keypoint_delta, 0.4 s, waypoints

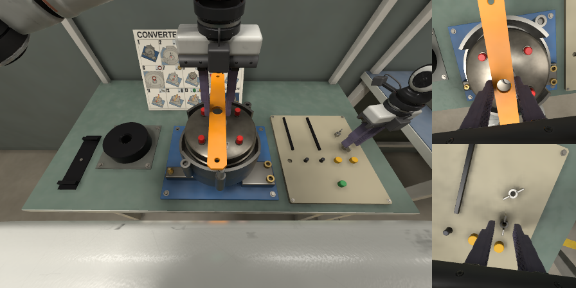R 485 476 312, 0 100 -1, 99 0 17, 34. L 3 276 276, -1 100 -1, 100 1 -1, 38. Base. Head 0 57. Camera 519, 0 84 54, 100 0 0

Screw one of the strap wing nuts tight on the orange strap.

R499499499500500502500500502 L508499500489499501512499501 B500500500 E501500
